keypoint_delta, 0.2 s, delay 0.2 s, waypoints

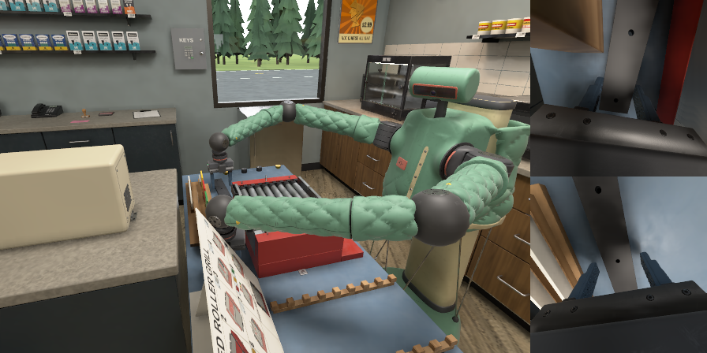R -206 580 1241, 0 100 -1, 94 0 34, 70. L -114 597 719, 1 98 22, 100 -2 7, 49. Base. Camera 613, 0 40 92, 100 0 0

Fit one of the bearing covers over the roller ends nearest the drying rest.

R500501500495500499503499502 L499493499493500499511501500 B500500500
